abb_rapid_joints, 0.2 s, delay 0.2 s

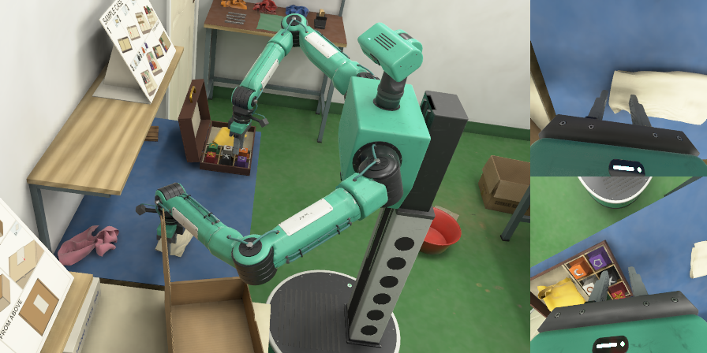R joints 107 50 -125 121 -90 63 -99, 483 -234 912, 0 5 -100, 25 97 5, 37. L joints 67 37 -82 84 74 -80 38, 643 209 810, 0 -4 -100, -16 -99 4, 41. Torso joints 646. Base. Camera 417 1350 2007, -3 -79 -61, -99 -6 13
T_ROB_R: MoveAbsJ [107.3,50.4,-125.3,120.6,-90.3,62.9,-98.8], vmax, fine, tool0;
T_ROB_R: g_MoveTo 36.8;
T_ROB_L: MoveAbsJ [67.1,36.8,-82.4,84.2,73.6,-80.1,38.2], vmax, fine, tool0;
T_ROB_L: g_MoveTo 40.6;
Set_torso [645.6];
Set_base [0.0,0.0,0.0];

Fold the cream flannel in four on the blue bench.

T_ROB_L: MoveAbsJ [65.7,35.9,-82.7,82.7,72.6,-78.7,37.8], vmax, fine, tool0;
